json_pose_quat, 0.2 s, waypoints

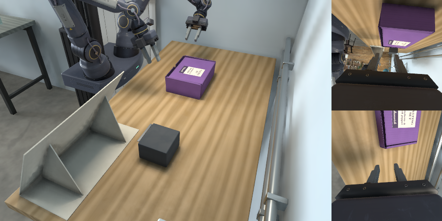R 403 -167 952, 42 0 -91, 91 -1 42, 40. L 477 140 951, 0 -85 -53, 100 0 0, 40. Base. Camera 853 -1066 1459, -31 72 -62, 92 40 0
{"right": {"position": [0.403, -0.167, 0.952], "rotation": [0.151, 0.693, 0.688, 0.154], "gripper": 0.040}, "left": {"position": [0.477, 0.140, 0.951], "rotation": [0.343, 0.621, 0.617, -0.341], "gripper": 0.040}, "base": [0.000, 0.000, 0.000]}

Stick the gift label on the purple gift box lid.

{"done": true}
